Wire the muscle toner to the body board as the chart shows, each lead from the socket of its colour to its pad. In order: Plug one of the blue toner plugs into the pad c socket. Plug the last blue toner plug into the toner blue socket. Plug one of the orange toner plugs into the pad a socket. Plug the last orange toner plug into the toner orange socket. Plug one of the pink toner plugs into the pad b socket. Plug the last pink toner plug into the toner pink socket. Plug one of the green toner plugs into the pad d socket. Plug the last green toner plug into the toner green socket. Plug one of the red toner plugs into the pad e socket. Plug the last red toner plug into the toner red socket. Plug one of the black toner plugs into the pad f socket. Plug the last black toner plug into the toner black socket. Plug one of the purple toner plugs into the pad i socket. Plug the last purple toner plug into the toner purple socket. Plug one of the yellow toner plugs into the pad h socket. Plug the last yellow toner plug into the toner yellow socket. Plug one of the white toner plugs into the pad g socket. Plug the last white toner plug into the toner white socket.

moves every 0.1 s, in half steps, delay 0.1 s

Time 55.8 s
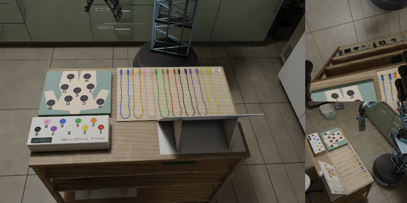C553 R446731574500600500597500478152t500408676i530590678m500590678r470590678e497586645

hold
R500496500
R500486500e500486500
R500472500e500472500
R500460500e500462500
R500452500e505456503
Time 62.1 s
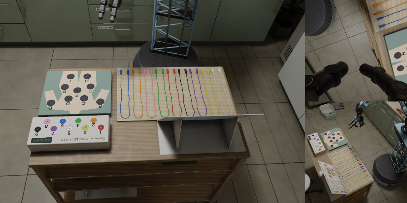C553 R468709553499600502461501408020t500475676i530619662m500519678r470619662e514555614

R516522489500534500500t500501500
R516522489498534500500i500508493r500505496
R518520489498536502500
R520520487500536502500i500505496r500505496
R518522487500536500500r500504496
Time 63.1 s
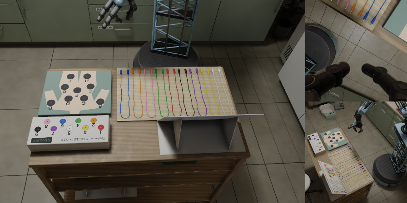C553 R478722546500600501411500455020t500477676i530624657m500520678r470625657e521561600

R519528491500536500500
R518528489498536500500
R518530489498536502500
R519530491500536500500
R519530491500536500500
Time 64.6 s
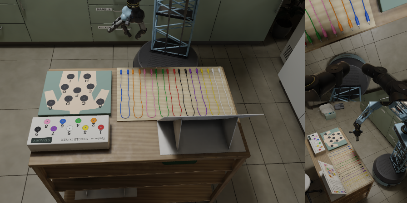C553 R489741540500600500406500533020t500477676i530624657m500520678r470625657e531572582

hold
hold
B500500497
B500500491
R500500500 B500500483
B500500475
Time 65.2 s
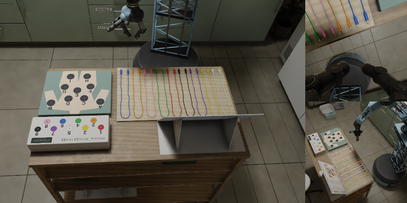C553 R487741541500600500406500535020t500477676i530624657m500520678r470625657e528572583

R498500500 B500500468
B500500462
B500500455
R498500502 B500500449
B500500443
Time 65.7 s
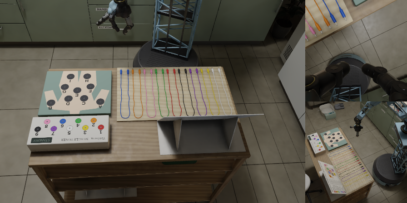C553 R470741551500600500411500546020t500477676i530624657m500520678r470625657e517573587

B500500438
B500500433
B500500430
R498500500 B500500427
B500500425
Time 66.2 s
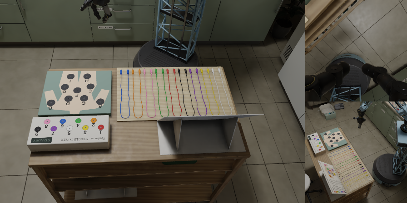C553 R440741577500600500425500566020t500477676i530624657m500520678r470625657e495573601

B500500423
B500500422
B500500421
B500500422
B500500424
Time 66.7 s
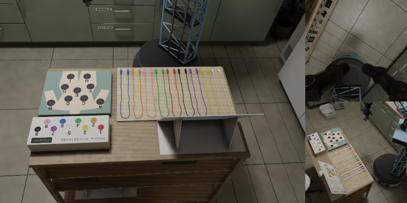C553 R412741621500600500450500586020t500477676i530624657m500520678r470625657e470573629

B500500426
B500500429
B500500433
B500500437
B500500441
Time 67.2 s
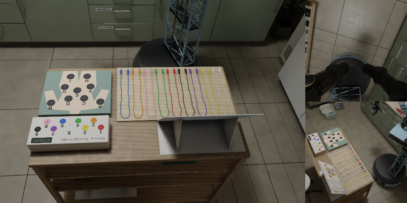C553 R400741664500600500475500597020t500477676i530624657m500520678r470625657e458573655

B500500447
B500500453
R502500498 B500500460
B500500466
B500500473
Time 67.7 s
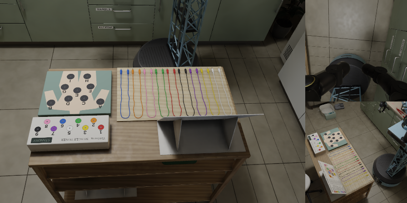C553 R399741693500600500493501600020t500477676i530624657m500520678r470625657e455573673

R500500498 B500500481
B500500489
R499498496 B501500496
B507500499
R500500500 B517500500
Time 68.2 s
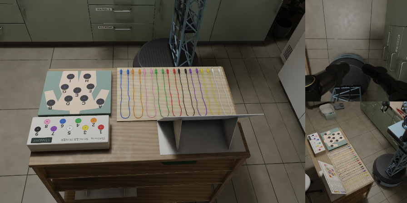C553 R400741701500600500498500600020t500477676i530624657m500520678r470625657e454573677

B528500501
B538500501
B547500501
B555500501
B561500501
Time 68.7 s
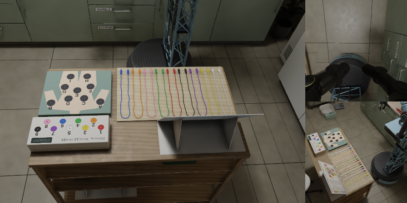C553 R380740698500600500498500600020t500477676i530624657m500520678r470625657e431572674

B565500501
B566500501
B565500501
B562500501
B558500501
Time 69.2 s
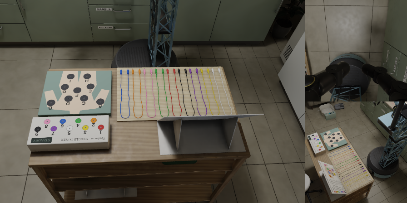C553 R345741693500600500497500600020t500477676i530624657m500520678r470625657e396573669

B551500501
B543500500
B533500500
B523500500
B511500500
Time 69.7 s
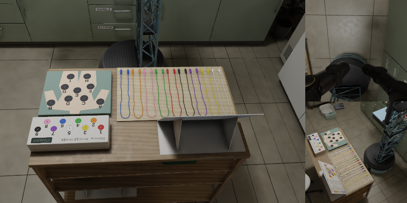C553 R321741689501600500497500600020t500477676i530624657m500520678r470625657e375573666

B503500502
R504498499500500502500 B499500506
B499500513
B500500519
B500500525
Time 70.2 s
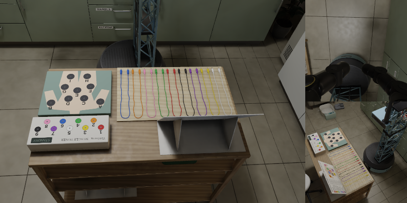C553 R320741686500600500495500600020t500477676i530624657m500520678r470625657e375572663

B500500530
B500500536
R500500498 B499500541
B499500546
B500500551
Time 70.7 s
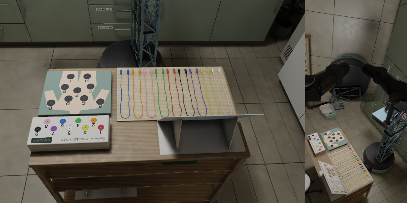C553 R320741663500600500481500598020t500477676i530624657m500520678r470625657e378572647

B500500556
R500500498 B500500560
B500500564
B500500568
B500500571
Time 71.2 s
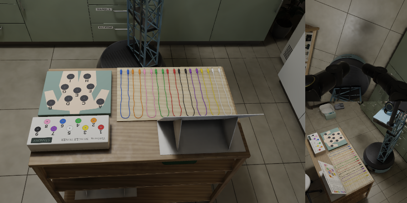C553 R327741627500600500460500592020t500477676i530624657m500520678r470625657e388572623

B500500573
B500500575
B500500577
B500500579
B500500580
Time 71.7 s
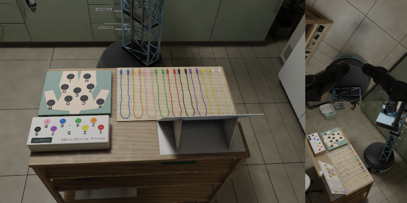C553 R344741589500600500438500578020t500477676i530624657m500520678r470625657e402572603

B500500580
B500500580
R500500500 B500500579
B500500578
B500500577
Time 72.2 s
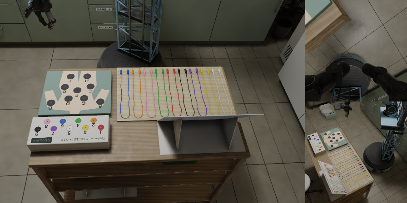C553 R379741548500600500416500554020t500477676i530624657m500520678r470625657e432572579

B500500576
B500500574
B500500571
B500500568
B500500564
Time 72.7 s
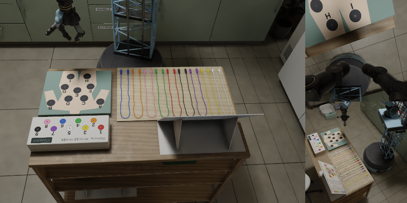C553 R418741525500600500404500528020t500477676i530624657m500520678r470625657e460573569

B500500560
B500500556
B500500552
B500500547
R498500500 B500500541
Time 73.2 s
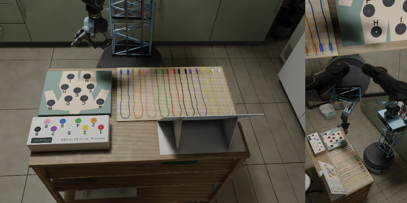C553 R449741515500600500400500508020t500477676i530624657m500520678r470625657e479572567

B500500536
B500500531
B500500525
B500500519
R498500500 B500500514
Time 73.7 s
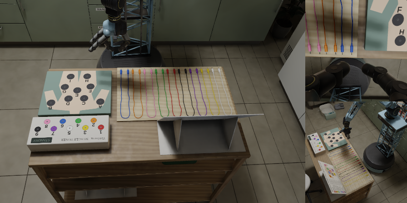C553 R471741513500600500400500494020t500477676i530624657m500520678r470625657e494573568

R496500501 B500500508
hold
hold
hold
hold
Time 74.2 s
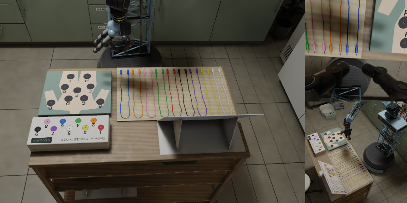C553 R474741512500600500400500492020t500477676i530624657m500520678r470625657e495572568

R502508500t500503500m500496500
R504520501500500502500t500501500m500498499
R508538501t500504499i500498501m500493498r500497503
R514552500499500504500t500502500i500500499m500498500r500500501
R514562500499502506500t500501500i500500499m500499500
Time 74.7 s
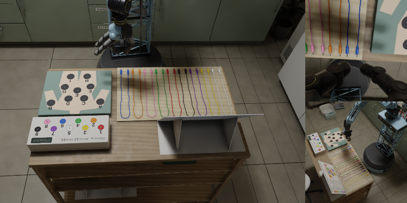C553 R476749513498600500400498492013t500479675i530623658m500515677r470624658e497578564

R516566501499502506500t500504499i500498502m500495499r500498502
R516568501499500504500t500502500i500501499m500501500r500500499
R516568501499500504500i500500501m500497499r500500499
R514568502499500506500t500500501i500502499m500503501r500503497
R516568501499500506500
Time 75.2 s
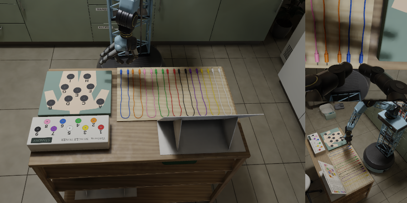C553 R480767513493600500400493493009t500481675i530625657m500514677r470620661e504592554

R516564501499500504500r500505496
R512556502499502504500r500505496
R510540500r500503497
R508524501498500502500r500501499
R502512502r500501499
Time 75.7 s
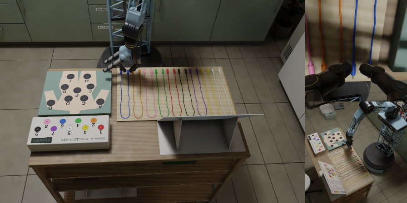C553 R483780513490599500401490494012t500481676i530625657m500516678r470624658e509603550

hold
hold
hold
R500508500t500504500m500497500r500502498
R500516502500498500500t500502499m500497499r500501499
R500526502t500505498i500497502m500493497r500499501
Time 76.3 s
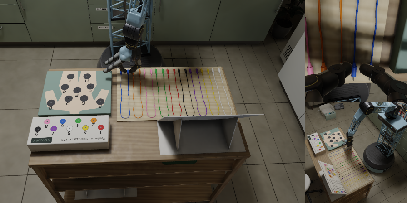C553 R483782513490599499401490494011t500482676i530625657m500516678r470623659e510605549

R498530502t500502500i500500499m500499500r500502498
R496526503t500502500i500500499m500499500
R495518507t500503499i500501499m500496499r500500499
R492510515t500500501i500505495m500500501r500503497
R486508527t500501500i500505495m500499500r500503497
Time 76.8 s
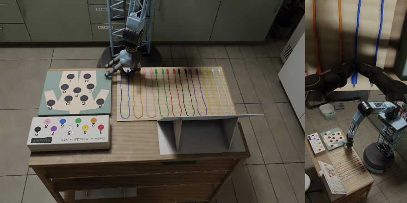C553 R483788514490599499401490493001t500486674i530619662m500511676r470620661e507609546

R485508535t500503500i500503498m500496499r500502499
R490508540t500498502i500505496m500502501r500505496
R493508544t500496502
R495506543i500504496
R495506543t500494503m500502501
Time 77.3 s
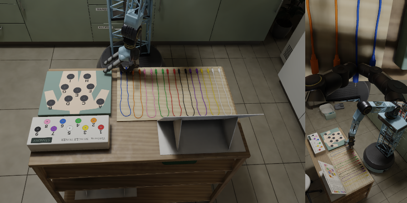C553 R481788522490599499401490493000t500489674i530623659m500512678r470624658e503607546

R496506539502502500500t500493503
R499506531t500492504i500504496
R500508524t500490504i500503497m500503501
R501508516t500485503m500506500
Rt500481503m500508500
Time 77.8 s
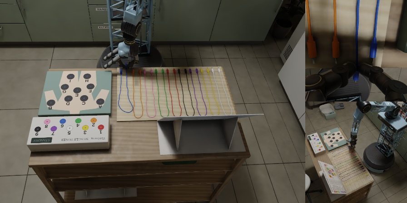C553 R480788529490599499401490494003t500488675i530620661m500515679r470624657e500605547

Rt500479503i500503497m500505499
Rt500479504
Rt500480504i500503497
Rt500481504i500503497
Rt500481505i500506495
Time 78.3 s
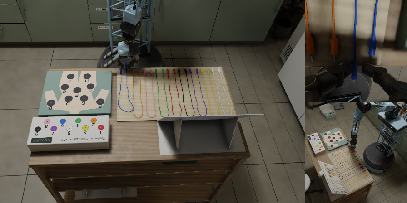C553 R480788529490599499401490494016t500480674i530619662m500520678r470624657e499605547

hold
Rt500482505
hold
Rt500480505m500502500
R506508509502498498500t500479505
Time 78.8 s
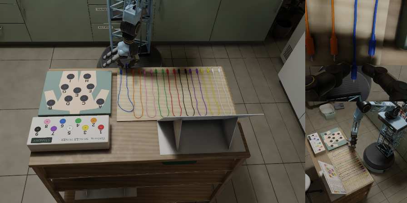C553 R479788529490599499401490494019t500478674i530624658m500520678r470624657e499605547

R505510515501498494500t500478506
R502512524502500489500
R503514532504500487500
R503518528502498489500
R501518516501498494500t500499500
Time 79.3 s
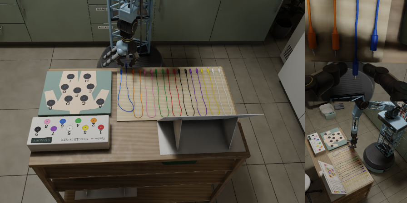C553 R480788533497600499400497494032t500467678i530624657m500522678r470625657e486604546

R499510506t500513497
R498508502t500516496
hold
hold
Rm500499500
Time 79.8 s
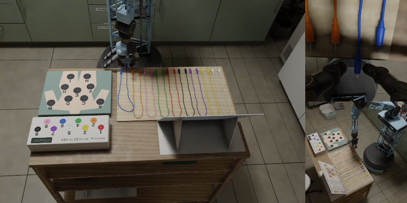C553 R480791535500600500400500494026t500472676i530624657m500522678r470625657e480607545

Rt500505500m500496500
Rt500505500
Rt500505500m500496500
Rt500505500m500496500
Rt500505500m500496500
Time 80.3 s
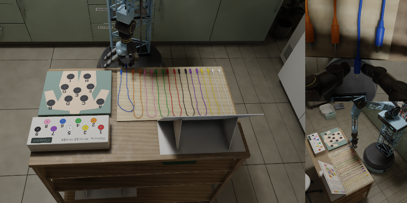C553 R480791535500600500400500494016t500479676i530624657m500518678r470625657e480607545

Rt500505500m500496500
Rt500505500m500495500
Rt500505500m500495500
Rt500502499m500496498r500499501
Rt500504498i500497502m500492496r500496503
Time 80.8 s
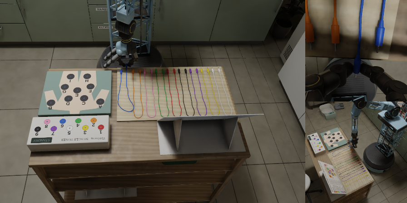C553 R480791535500600500400500494008t500484676i530624657m500515679r470625657e480607545

Rt500506496i500492506m500488494r500493506
R500500502i500492507r500493506
R501502508496502501500t500508497i500492506m500489496r500492506
R501504516492504501500i500492506r500492506
R498506527486504502500t500507498i500491506r500492506
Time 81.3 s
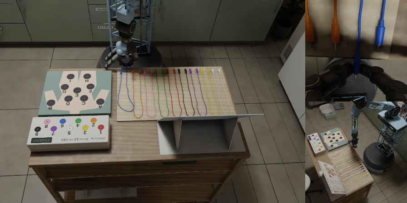C553 R480791536500600499400500494006t500484675i530618663m500513677r470617664e479607545

R498510535482506503500i500497502r500492505
R500516535478508502500r500492505
R501522530476508502500
R502528522476508502500r500494503e445560487
R501534518474508502500
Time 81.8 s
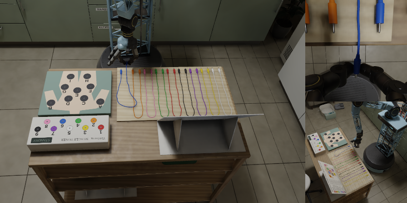C553 R480796544496598480400496501006t500484675i530605672m500514678r470605672e461617543

R501536516472510503500i500503498r500495503
R501536516474510502500r500495502
R500528514478508502500
R504520510484504503500t500505498i500503498m500491497r500498501
R501510504492502501500t500502499i500501499m500497499r500502499
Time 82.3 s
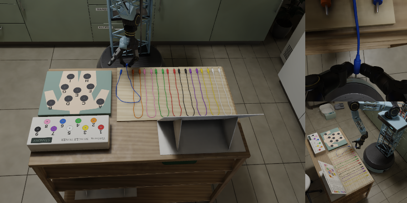C553 R480804547491591460401495510006t500484675i530604673m500514678r470597675e454636540

R500504502t500499500i500501500m500501500r500503499
hold
Rt500499500i500502499m500501500
R502500500t500499500
Rt500496500i500501500m500503500r500502499
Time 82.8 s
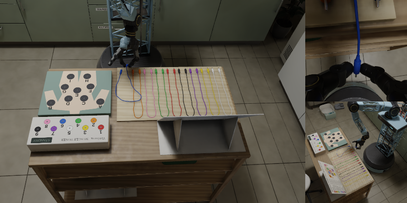C553 R480805547491590458401495510009t500483676i530604673m500516678r470600674e454637540

Rt500495500i500501499m500504500
Rt500496500i500503498r500504498
Ri500512492r500513492
Ri500511493r500515490
R499496494t500499500i500515489m500501500r500517488
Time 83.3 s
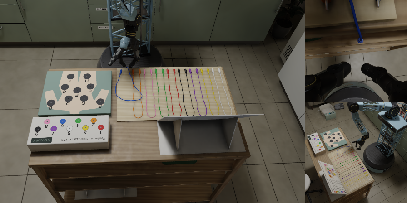C553 R481805547491590458401495510018t500478676i530606672m500520678r470605672e454637539

R500490488i500508494r500512490
R501484480i500506495r500508493
R502480475i500506495r500503497
R501484480r500505496
R499488484
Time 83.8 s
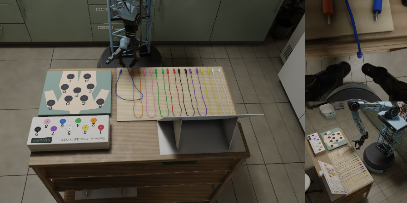C553 R481801543491590458401495510019t500478676i530620662m500520678r470620662e455631540

R501494492i500504496
hold
hold
Ri500504496
hold
